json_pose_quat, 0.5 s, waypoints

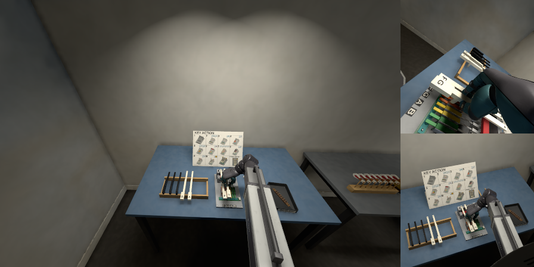R 587 11 108, -6 1 -100, 7 100 1, 8, tips 15 36 122, 24 59 122, 7 60 122, -9 29 71, -16 30 62. Base. Camera 43 173 872, 83 2 -56, 3 -100 0
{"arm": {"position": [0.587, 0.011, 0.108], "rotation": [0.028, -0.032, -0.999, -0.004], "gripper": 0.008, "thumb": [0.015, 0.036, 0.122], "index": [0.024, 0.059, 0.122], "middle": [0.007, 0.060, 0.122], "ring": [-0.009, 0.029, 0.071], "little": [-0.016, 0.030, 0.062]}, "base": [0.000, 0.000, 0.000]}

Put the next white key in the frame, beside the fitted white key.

{"arm": {"position": [0.588, 0.011, 0.101], "rotation": [0.029, -0.029, -0.999, -0.004], "gripper": 0.000, "thumb": [0.016, 0.047, 0.118], "index": [0.023, 0.052, 0.120], "middle": [0.006, 0.054, 0.120], "ring": [-0.009, 0.029, 0.069], "little": [-0.015, 0.030, 0.064]}}
